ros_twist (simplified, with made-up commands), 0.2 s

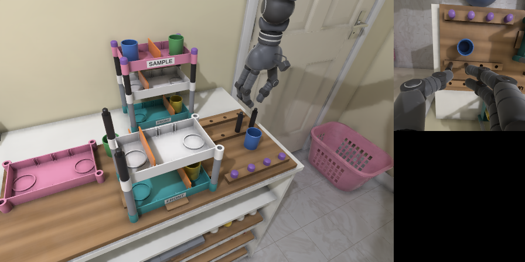R 658 -493 174, -1 1 -100, 37 93 0, 25, tips 0 -24 177, 15 23 178, -15 23 179. Base. Camera 383 116 577, 48 -58 -66, -74 -67 6

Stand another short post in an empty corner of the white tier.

twist: {linear: {x: -0.005, y: -0.126, z: -0.048}, angular: {x: 0.00, y: 0.00, z: 0.00}}
gripper: {position: 0.025}
thumb: {thumb_x: 0.000, thumb_y: 0.000, thumb_z: 0.000}
index: {index_x: 0.000, index_y: 0.000, index_z: 0.000}
middle: {middle_x: 0.000, middle_y: 0.000, middle_z: 0.000}
cmd_vel: {linear: {x: 0.000, y: 0.000}, angular: {z: 0.00}}
